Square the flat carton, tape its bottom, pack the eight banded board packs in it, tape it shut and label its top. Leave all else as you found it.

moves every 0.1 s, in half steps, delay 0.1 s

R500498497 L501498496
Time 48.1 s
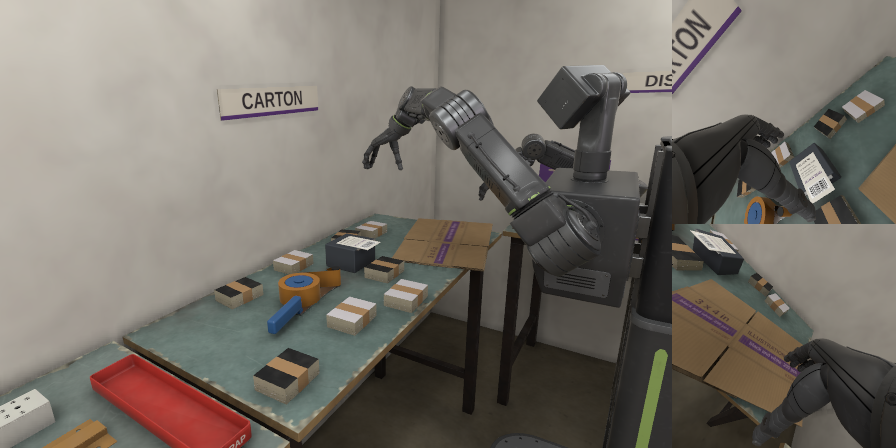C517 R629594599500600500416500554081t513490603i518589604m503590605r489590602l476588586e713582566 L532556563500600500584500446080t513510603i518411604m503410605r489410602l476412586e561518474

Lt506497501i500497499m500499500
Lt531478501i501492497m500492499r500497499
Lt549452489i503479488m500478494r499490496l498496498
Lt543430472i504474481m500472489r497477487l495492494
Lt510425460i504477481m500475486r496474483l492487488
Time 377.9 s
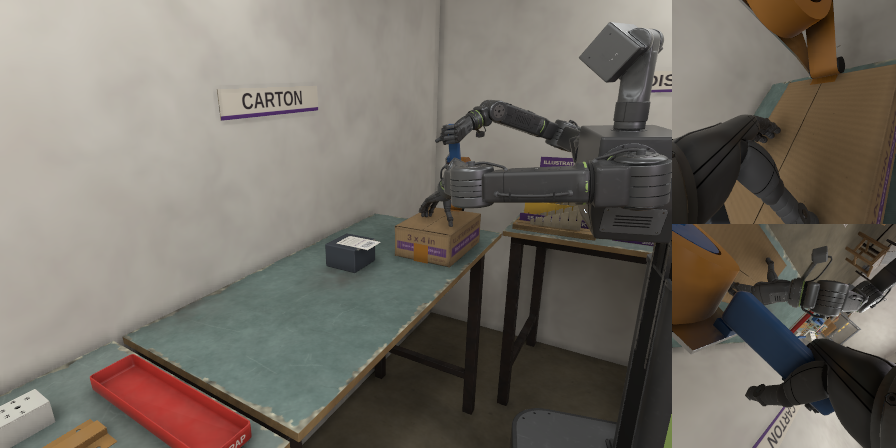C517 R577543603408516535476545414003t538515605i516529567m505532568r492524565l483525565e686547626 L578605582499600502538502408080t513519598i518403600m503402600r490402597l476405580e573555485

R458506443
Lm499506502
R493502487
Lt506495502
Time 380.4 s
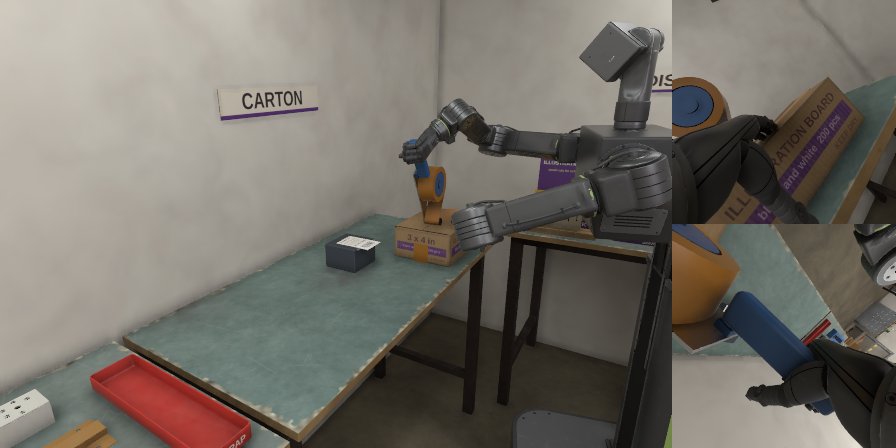C517 R537550551411524539484564425003t538515605i516529567m505532568r492524565l483525565e620544601 L599614568473585545541552425080t513521597i517397596m503396597r489398595l476403578e573575473

R411558376534500477500e407444352 Li501508504m501509504r500503501
R426554395531500480500e430460363 Li501508504
R438548415528500480500e448466369 Li501509504m500510504r500503502
R454536436525500483500e465474389 Li500510505m500511505r500503502
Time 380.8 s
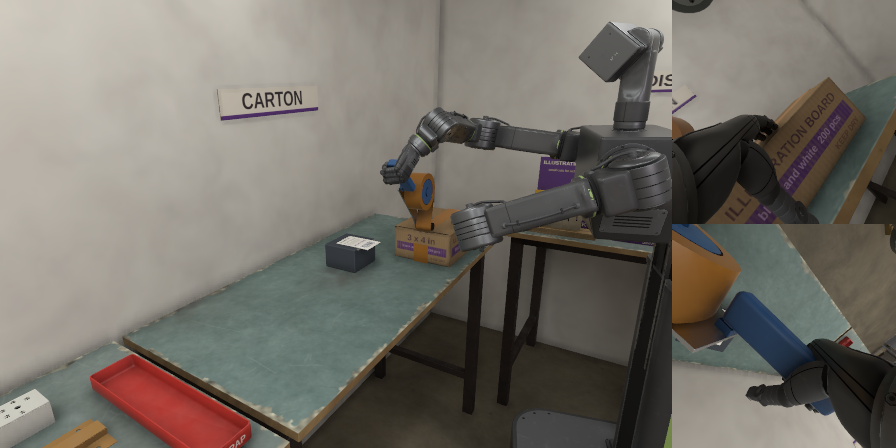C517 R523559531415528544494579439002t538516605i516529567m505532568r492524565l483525564e607536577 L598614568473585545541552425080t513521597i518397596m504396597r489399595l476403578e573575473

R469524457521500484500e477480411 Lr500503502
R485512475e489488445 Li500510505m500512505
Re495492470 Li500510505r500503501
R500500497504498496500 Li500511505m500512504
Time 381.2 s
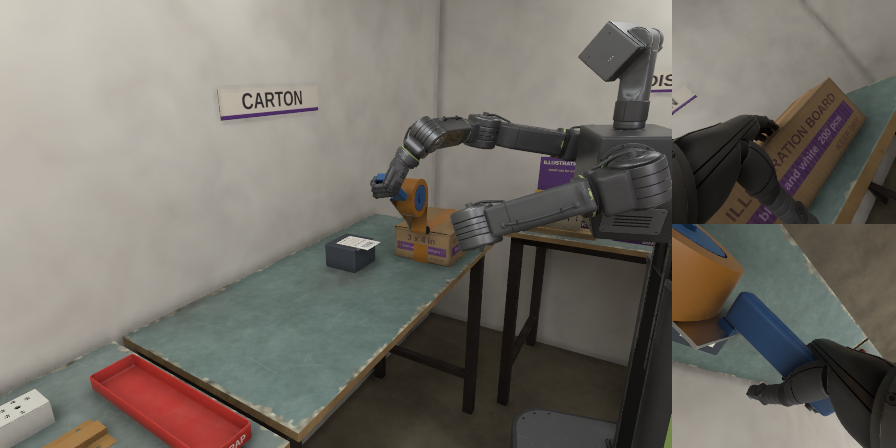C517 R518564523417529547500585447001t538517605i516530567m505532568r492524565l483525564e604533566 L598614568473585545540553425080t513521598i518398597m504397598r490399596l476403578e573575473

Lm500513504
hold
Li500511505m500513504
R501518499507502496500 Li500512505m500513504
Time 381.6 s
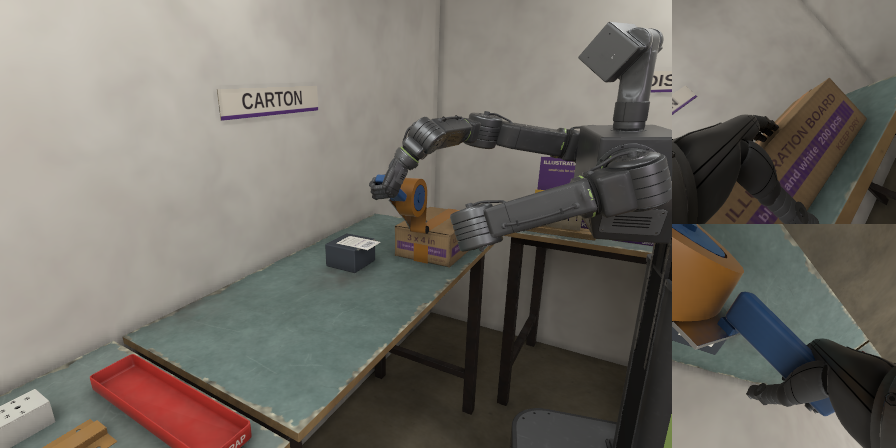C517 R517564523416529546501585448001t538517605i516530567m505532568r492524565l483525564e604533566 L598614568473585545540553425080t513521598i518399597m503398598r490400596l476403578e573575473

R497550494514502491500 Lm500514504
R499562496515502490500
R506546503 Li500512505
R514516514 Lm500514504r500501501
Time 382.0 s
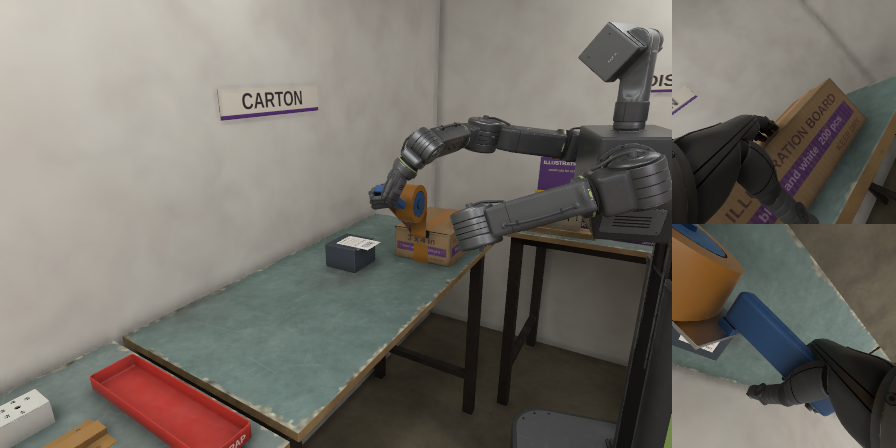C517 R517572523418529549502588453001t538517605i516530567m505532568r492524565l483525564e602536563 L598614568473585545540553425080t513521598i518399597m503398598r490400596l476403578e573575473

R522492524e508488524 L501514499i500513505m500515504
R523476528e513466527
R523472531e515464528
R520474525506500494500t495507501e513468518
